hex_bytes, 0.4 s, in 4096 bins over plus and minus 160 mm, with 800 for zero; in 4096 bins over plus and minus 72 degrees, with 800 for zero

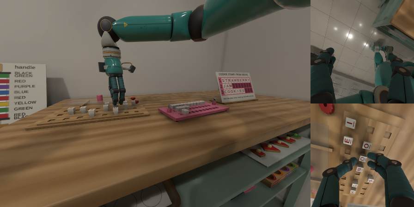R -151 83 391, -1 100 0, 59 1 -81, 24, tips 0 -21 146, 12 20 147, -12 20 147. L -368 -122 -198, 0 100 0, 70 0 72, 126, tips 0 75 145, 12 -74 147, -12 -74 147. Base. Head -46 14. Camera 135, 0 24 97, 100 0 0

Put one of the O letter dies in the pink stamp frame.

802807886800800800E768008567FF8007B27FF8007C5801800800800800800800000800800800800800800800800800800800800800800
